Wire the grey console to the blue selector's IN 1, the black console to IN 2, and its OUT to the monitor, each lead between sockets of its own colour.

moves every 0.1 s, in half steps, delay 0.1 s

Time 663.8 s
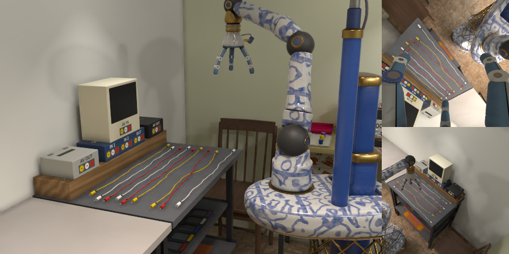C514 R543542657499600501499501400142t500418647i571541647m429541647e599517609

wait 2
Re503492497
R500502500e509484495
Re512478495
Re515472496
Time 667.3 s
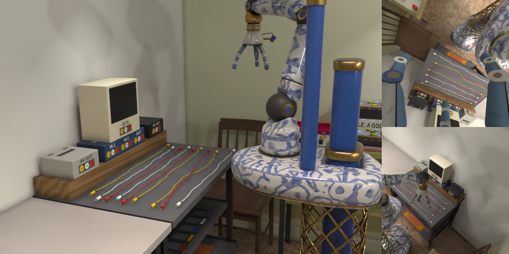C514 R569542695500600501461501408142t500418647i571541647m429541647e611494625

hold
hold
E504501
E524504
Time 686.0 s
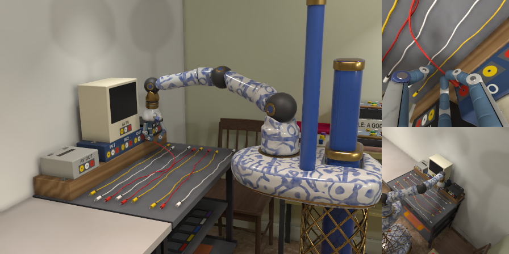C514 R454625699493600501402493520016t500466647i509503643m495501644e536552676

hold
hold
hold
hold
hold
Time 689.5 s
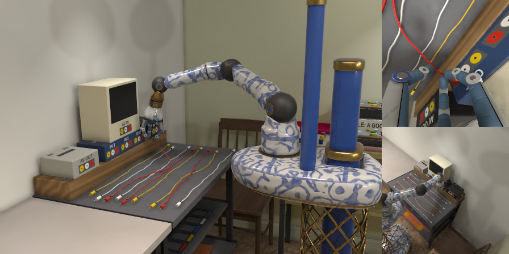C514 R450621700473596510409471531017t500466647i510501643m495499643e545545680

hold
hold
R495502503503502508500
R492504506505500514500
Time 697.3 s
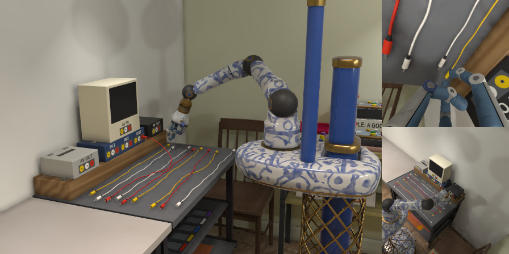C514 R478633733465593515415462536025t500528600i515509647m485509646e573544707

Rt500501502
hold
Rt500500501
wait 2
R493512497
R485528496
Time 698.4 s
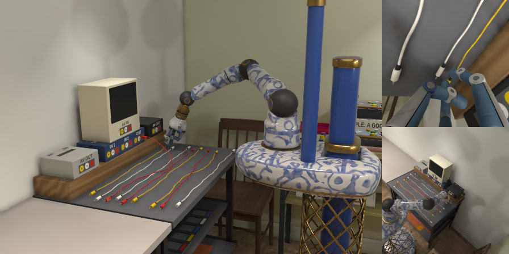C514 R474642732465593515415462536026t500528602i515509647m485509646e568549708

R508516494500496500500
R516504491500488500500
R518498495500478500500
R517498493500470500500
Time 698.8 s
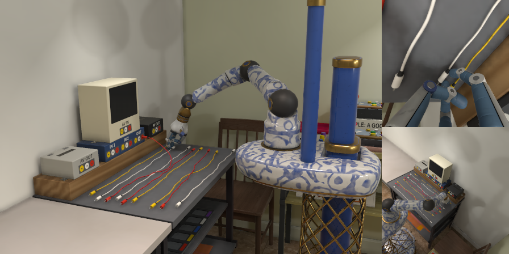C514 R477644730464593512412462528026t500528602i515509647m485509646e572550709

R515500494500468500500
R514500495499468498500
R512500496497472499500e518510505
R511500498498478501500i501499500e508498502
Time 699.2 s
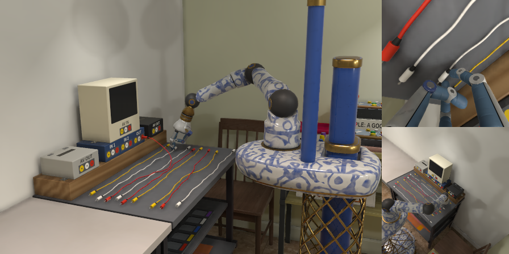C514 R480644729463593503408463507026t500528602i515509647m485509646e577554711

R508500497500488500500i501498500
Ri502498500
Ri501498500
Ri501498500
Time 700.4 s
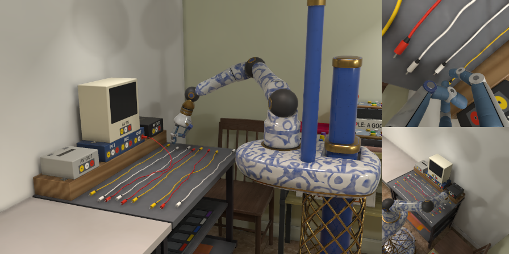C514 R481636728468594507407467519026t500528602i515508646m485509646e574544708

R499492498498534489500
R498494497496534491500
R498492497496534491500
R499492498496534491500
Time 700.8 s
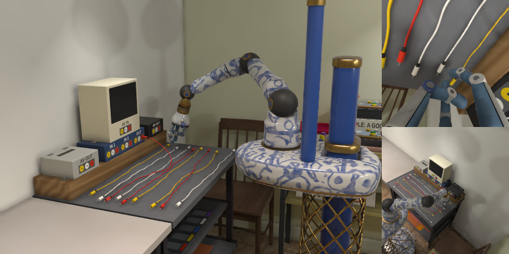C514 R481635728477597511414475543026t500528602i515508647m485509646e568540704

R497492499496534491500
R497492499496534491500
R499494498494534492500
R498494497493534493500
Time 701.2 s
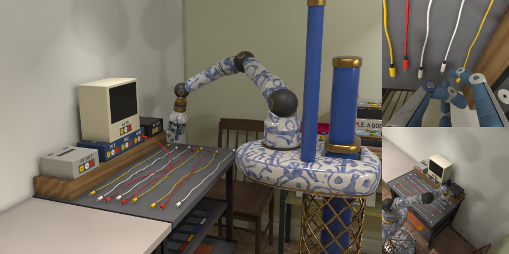C514 R481633727487598512427482565026t500528602i515508647m485509646e562539702

R499494498493534493500
R498494501493534493500
R498494501493534493500
R500494500494534495500e484512499
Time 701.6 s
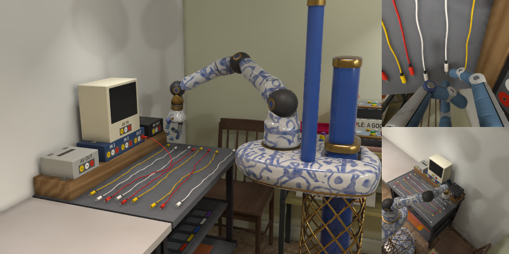C514 R481632727494600508446490583026t500528602i515508647m485509646e557540700

R500494500492534496500
R500496500492534496500e492518503
R501498502492534496500
R502498503491532497500
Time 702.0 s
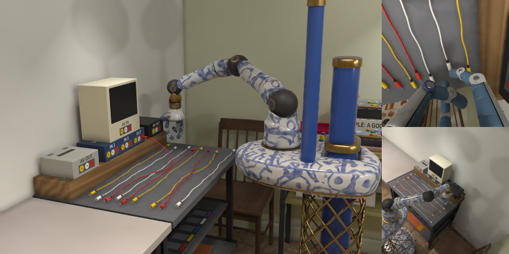C514 R481631727499600503469497595026t500528602i515508647m485509646e555544701

R502498503491532497500
R504500502492534498500
R504500502490534500500
R504498502490534500500
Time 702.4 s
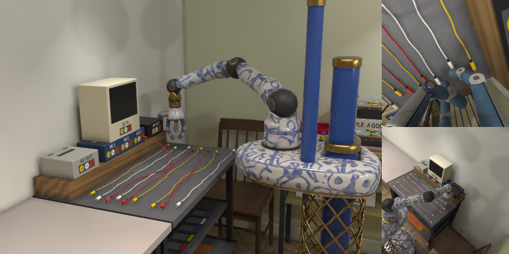C514 R482631728500600495495505600026t500528602i515508647m485509646e554546701

R502500503490534500500
R504502502491534501500
R505500504491532501500
R506500501493528500500
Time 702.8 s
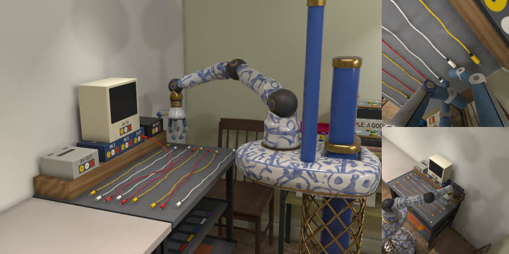C514 R482631728498599488520512597026t500528602i515508647m485509646e555547702

R504502502494522502500
R504500502495518503500
R503500501497516502500
R501500502498510501500
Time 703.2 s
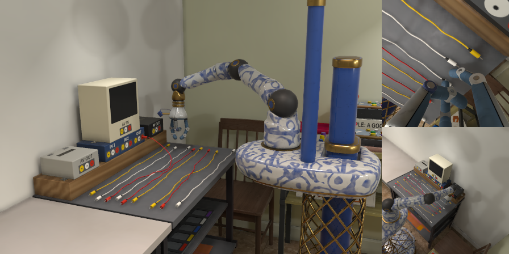C514 R483631728494599485535516592026t500528602i515508647m485509646e557547703

R501500502498504501500
hold
hold
hold
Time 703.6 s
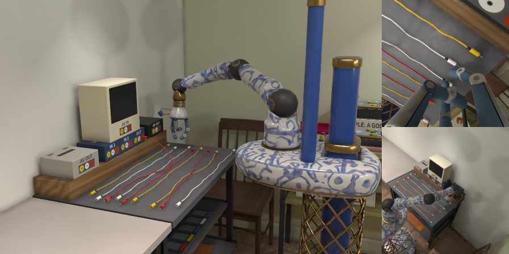C514 R483631729493598484536517592026t500528602i515508647m485509646e557548703

hold
Rt500494513
Rt500488522
Rt500487522
Rt500486517
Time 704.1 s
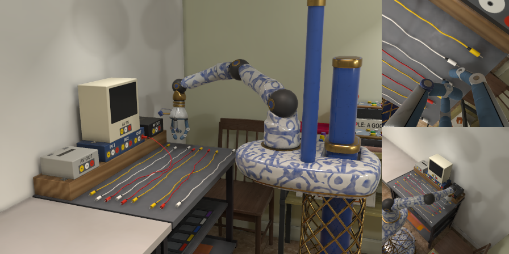C514 R483631729493598484536517592019t500519622i515508647m485509646e557548703

Rt500485513
Rt500486510
Rt500488506
Rt500490502
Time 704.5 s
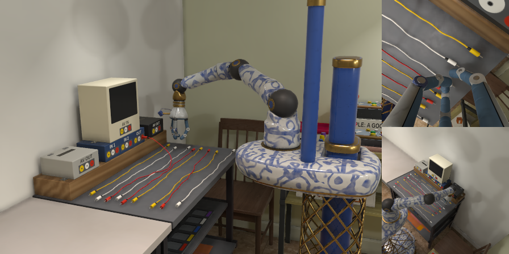C514 R483631729493598484536517592008t500502635i515508647m485509646e557548703

Rt500491502
Rt500491502
Rt500491501
Rt500482507
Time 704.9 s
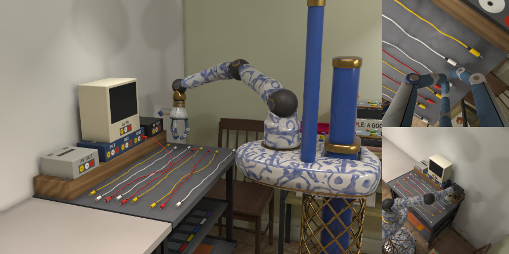C514 R483631729493598484536517592013t500491637i515508647m485509646e557548703

Rt500477509i495497500m505497500
Rt500479508
hold
Ri498499500
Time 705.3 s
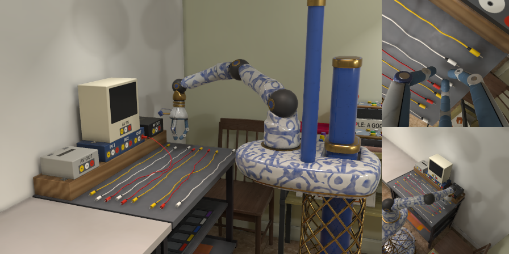C514 R483631729493598484536517592022t500468646i511506647m489507646e557548703

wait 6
Rt500508503i504503500m495503501
Rt500515499
Rt500523491m496502500
Rt500525488i502501500
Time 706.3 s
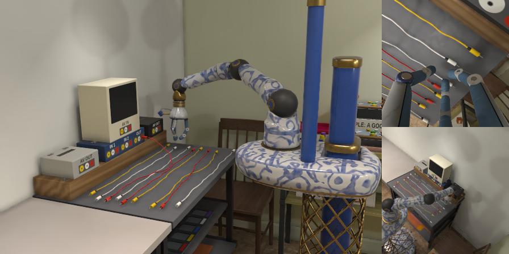C514 R483631729493598484536517592021t500476647i513508647m486508647e557548703

Rt500523486
Rt500519486
Rt500517486
Rt500514488
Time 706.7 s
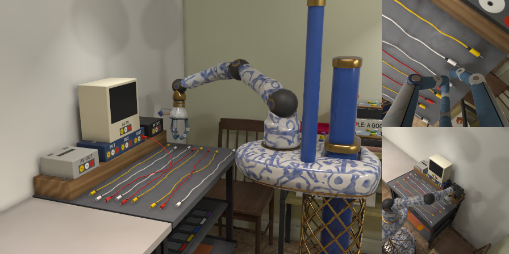C514 R483631729493598484536517592009t500505630i515508647m485508646e557548703

Rt500512490
Rt500511491
Rt500511486
Rt500509487
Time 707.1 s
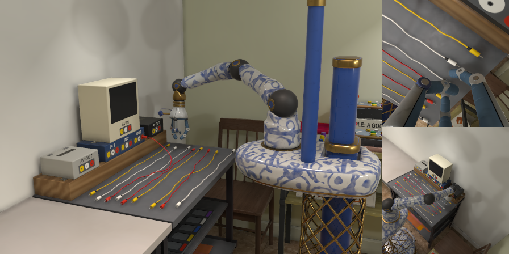C514 R483631729493598484536517592020t500520617i515508647m485508646e557548703

Rt500505492
R499498498502494499500t500502495
R497500499505484497500t500500497
R497500499508476497500t500500497
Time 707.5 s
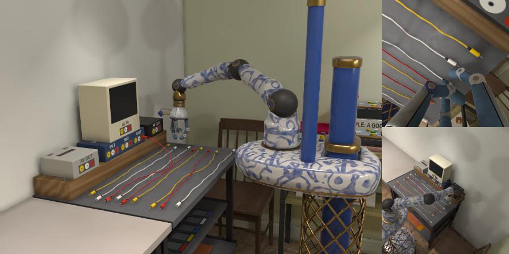C514 R483631728495599485533516593024t500527606i515508647m485508646e556548703

R497500499511472498500t500500496
R497500499511468498500t500500496
R497502499511468498500t500500496
R499502498512468499500
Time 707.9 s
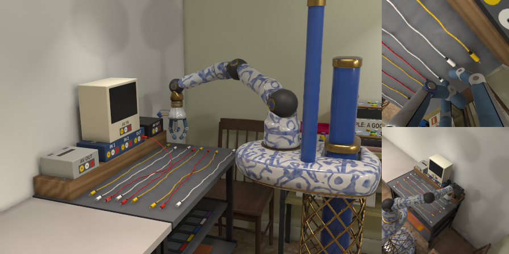C514 R482632729499600492511508599024t500527601i515508647m485508646e554547702

R499500498513466501500
R499500498513466501500
R500500500513468501500t500500501
R500500500511468502500
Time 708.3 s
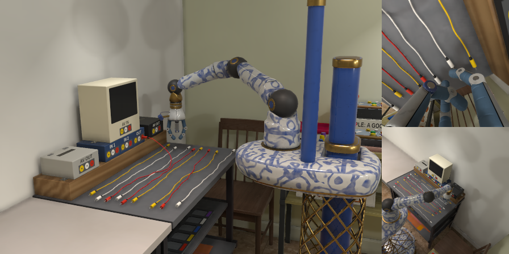C514 R482632729500600501486499599025t500527599i515508647m485508646e555544701

R500500500509468503500t500501502
R500500500511468505500t500501502e511482498
R500500500511466505500t500501502
R500502500511466505500
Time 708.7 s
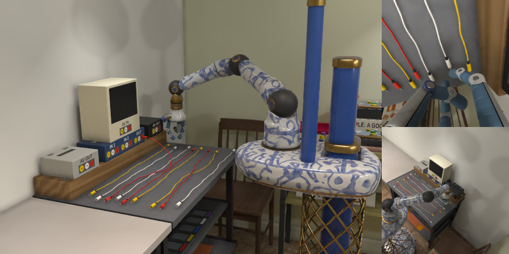C514 R482632729496599510462489592025t500528602i515508647m485508646e558541701

R499502503511468505500
R501500502509468506500
R500500500510468508500
R501502502508468509500
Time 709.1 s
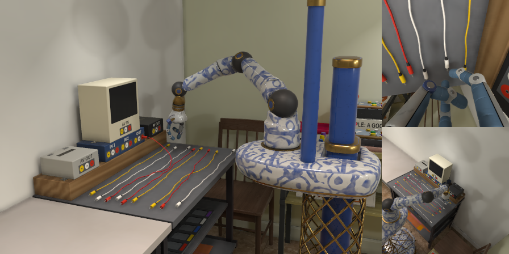C514 R482632729489598516441481578025t500529602i515508647m485508646e562538702

R499502503508468509500
R499500503508468509500
R499500503507468510500
R499502503504470509500
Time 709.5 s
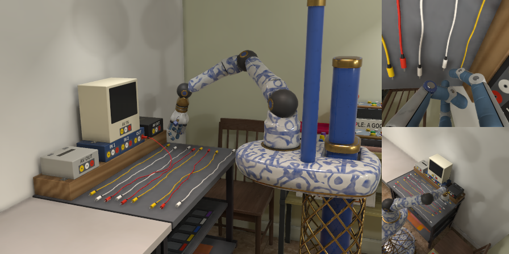C514 R481632730478596518425471560025t500529602i515508647m485508646e568538703

R499502503504472509500
R499502503505476507500
R498502501503480505500
R497502502502486506500
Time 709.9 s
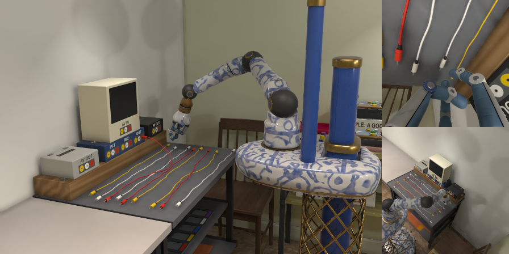C514 R481633731469594516416465542025t500529602i515508647m485508646e573540705

R497500502501490504500
hold
R498500501
hold
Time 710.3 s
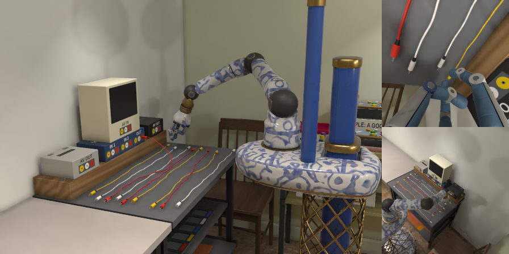C514 R480633731466593515415463537025t500529602i515508647m485508646e574541706

hold
hold
hold
R501498497499508498500
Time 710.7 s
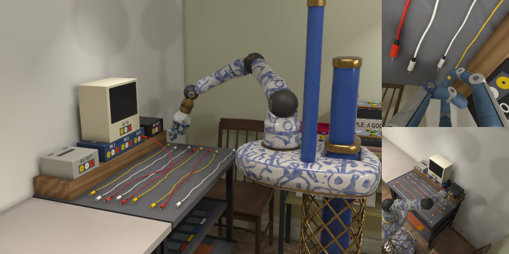C514 R480633731466593515415463537025t500529602i515508647m485508646e574541706

R501498497498516494500
R499498498496522491500
R499498498495528489500
R500496500495532489500
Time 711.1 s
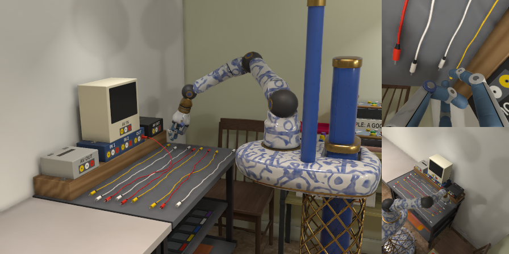C514 R480633731472595517419468549025t500529602i515508647m485508646e569539704

R501496497493532490500
R501498497492532491500
R499498498490534490500
R499498498490534490500
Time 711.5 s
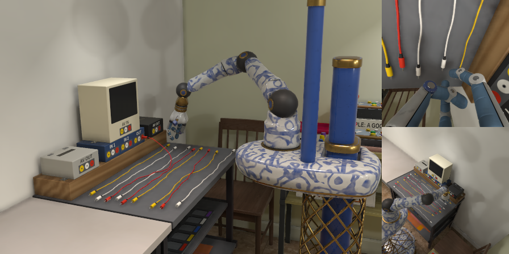C514 R481632730484597516432477569025t500529602i515508647m485508646e563540702

R497498499492532491500
R498498501490532492500
R499498498490532492500
R499498498489532495500
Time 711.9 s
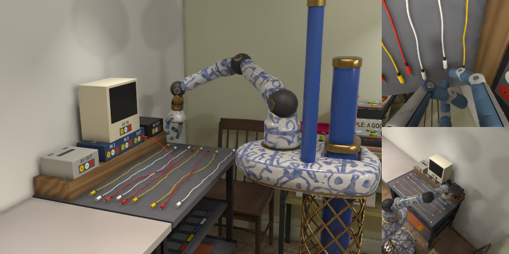C514 R481632730494599511451487586025t500529602i515508647m485508646e557542701

R498498501489532495500
R498498501489532495500
R498498501488532496500
R500498500488532496500
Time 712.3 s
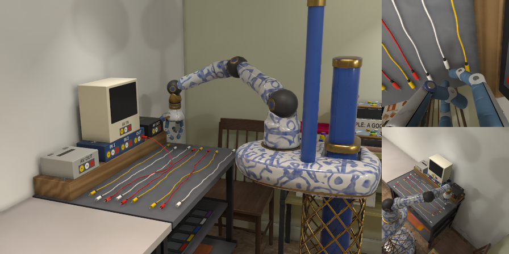C514 R480632729499600503473497596025t500529602i515508647m485508646e554546701

R500498500489532498500
R501498502487532499500
R502498503487532499500
R501498502488530501500
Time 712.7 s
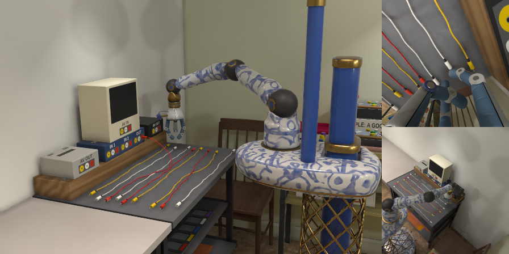C514 R481631730500600493498507600025t500529602i515508647m485508646e552549701

R502500499490526500500
R503500501491522501500
R501498502494520502500
R503498501494516502500
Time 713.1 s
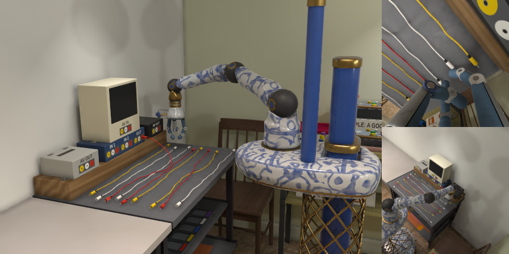C514 R481631730497599486517515597025t500529602i515508647m485508646e553551702

R502498499496510501500
hold
R500500500500502500500
hold
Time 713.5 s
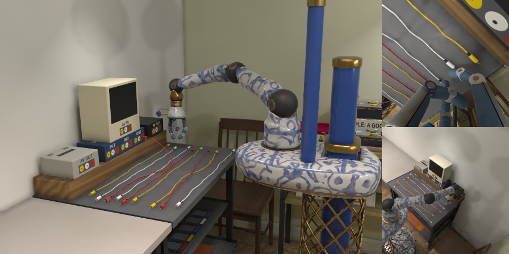C514 R481631729496599483524517596025t500529602i515508647m485508646e554551703

hold
hold
Rt500490521
Rt500487523
Rt500486522
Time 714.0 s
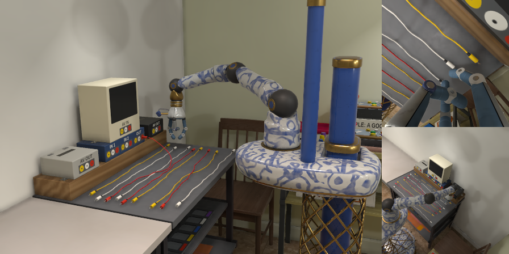C514 R481631729496599483524517596023t500525613i515508647m485508646e554551703

Rt500488511
Rt500488508
Rt500488507
Rt500488506
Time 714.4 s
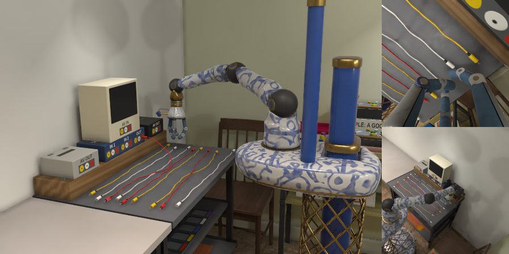C514 R481631729496599483524517596012t500509630i515508647m485508646e554551703

Rt500491502
Rt500491502
Rt500491502
Rt500491502
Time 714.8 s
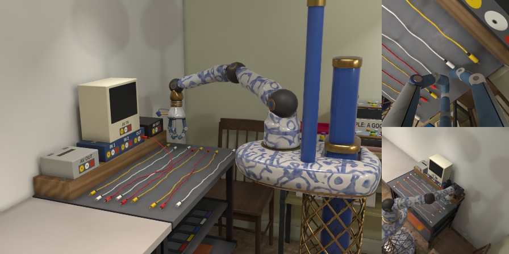C514 R481631729496599483524517596009t500496635i515508647m485508646e554551703

Rt500488504
Rt500479509i496497500m505497500
Rt500477510
Ri496498500
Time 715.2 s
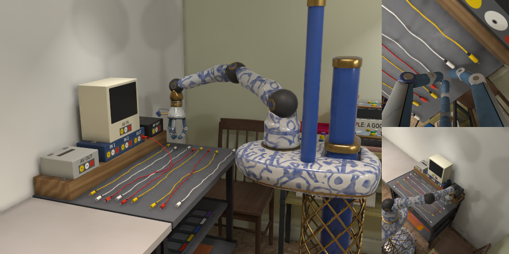C514 R481631729496599483524517596018t500479642i513507647m487508647e554551703

Rm502499500
hold
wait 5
Rt500508503i505503500m495503500
Rt500515498
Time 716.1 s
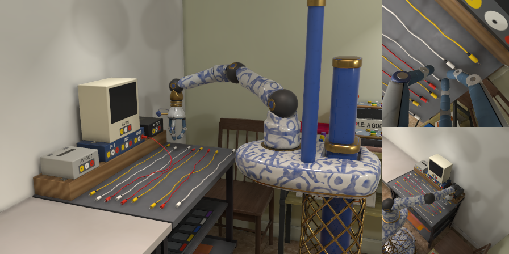C514 R481631729496599483524517596022t500466647i510506647m490506647e554551703

Rt500523491i504502500
Rt500525488
Rt500523485
Rt500519486
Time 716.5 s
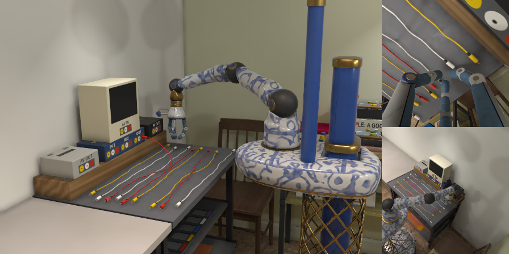C514 R481631729496599483524517596011t500492639i515508647m485509647e554551703

Rt500517487
Rt500514489
Rt500512491
Rt500511490
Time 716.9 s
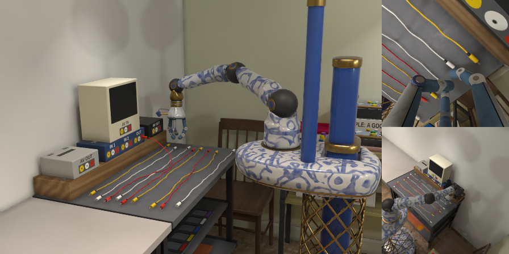C514 R481631729496599483524517596016t500514623i515508647m485509647e554551703

Rt500511485
Rt500509488
R500498500500498500500t500505492
R500500500503492501500t500502495
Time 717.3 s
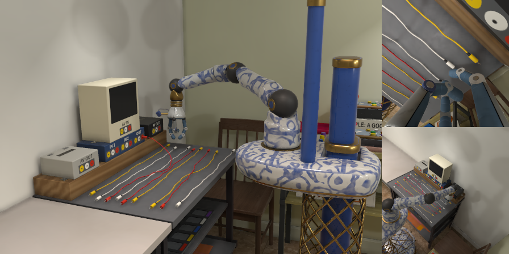C514 R481631729496599483524517596024t500526608i515508647m485509647e554551703

R499500498506484498500
R499500498509476499500t500500497
R499500498512472499500t500500497
R500500500512470499500t500500496
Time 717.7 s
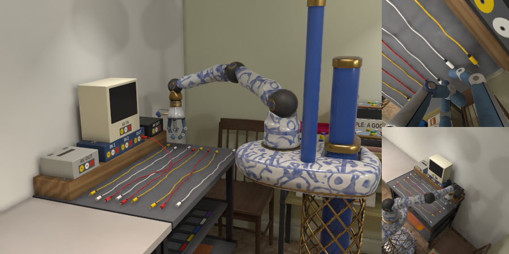C514 R481631729499599488510512599025t500527604i515508647m485509647e553549702

R499502498512468499500t500500496
R499502498513466501500t500500497e498480494
R499500498513466501500
R501500497511468502500
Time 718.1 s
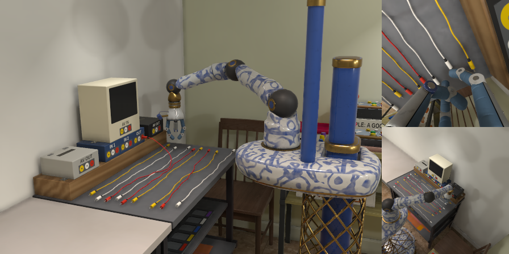C514 R481632729500600498485502599025t500527599i515508647m485509647e553546701

R502502499512468504500t500500501
R503500501513468505500
R502500499511468505500t500501502
R500500500511468505500t500501502
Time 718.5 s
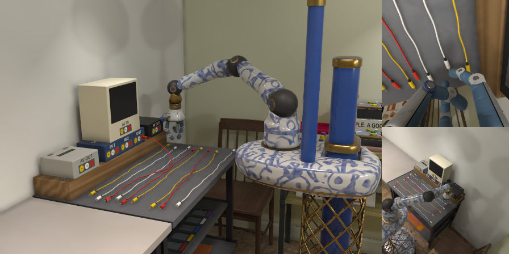C514 R481632729497600507461492592025t500528600i515508647m485509647e556542701

R500502500512468506500
R503502501510468508500t500500501
R503500501510468508500
R501500502508468509500
